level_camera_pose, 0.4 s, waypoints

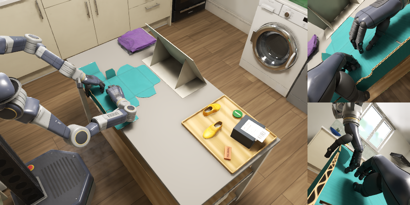R -257 1087 989, -36 70 61, -37 -71 60, 12, tips 13 35 124, 21 62 126, 4 62 126, -12 62 122, -28 64 109. L -344 1092 1007, -5 100 -3, -89 -6 -46, 66, tips 15 -5 124, 20 -86 125, 4 -86 124, -12 -90 122, -28 -92 108. Base. Camera 1111, 0 76 65, 100 0 0
R436772497464570561463429560012t500500500i500500500m500500500r500500500l500500500 L414773502495600497411494454066t500500500i500500500m500500500r500500500l500500500 B500500500

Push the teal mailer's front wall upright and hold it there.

R437767495463572559466431563040t503472502r500501500l500501500 L413777502491599495412490454075t499499500i502490501m499491502r500499500l501500500
